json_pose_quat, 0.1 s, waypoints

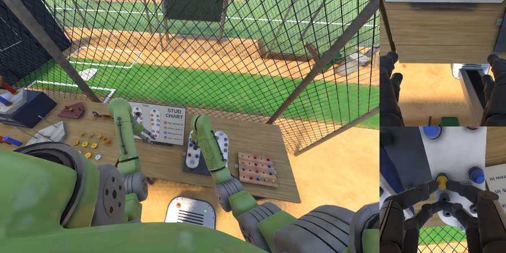R 480 17 196, 14 -2 -99, 16 99 0, 8, tips 19 -12 143, 18 11 144, -18 3 145, -18 -5 144. L 397 352 285, 0 0 -100, 0 -100 0, 126, tips 18 74 147, 18 -74 147, -18 -74 147, -18 74 147. Base. Camera 105 15 917, 56 10 -83, 18 -98 0
{"right": {"position": [0.480, 0.017, 0.196], "rotation": [0.070, 0.078, 0.994, -0.006], "gripper": 0.008, "thumb": [0.019, -0.012, 0.143], "index": [0.018, 0.011, 0.144], "middle": [-0.018, 0.003, 0.145], "ring": [-0.018, -0.005, 0.144]}, "left": {"position": [0.397, 0.352, 0.285], "rotation": [0.000, -1.000, 0.000, 0.001], "gripper": 0.126, "thumb": [0.018, 0.074, 0.147], "index": [0.018, -0.074, 0.147], "middle": [-0.018, -0.074, 0.147], "ring": [-0.018, 0.074, 0.147]}, "base": [0.000, 0.000, 0.000]}

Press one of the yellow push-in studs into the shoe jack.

{"right": {"position": [0.479, 0.017, 0.196], "rotation": [0.070, 0.080, 0.994, -0.006], "gripper": 0.000, "thumb": [0.019, 0.000, 0.138], "index": [0.018, -0.007, 0.136], "middle": [-0.018, -0.016, 0.135], "ring": [-0.018, 0.014, 0.135]}, "left": {"position": [0.397, 0.352, 0.286], "rotation": [0.001, -1.000, 0.000, 0.000]}}
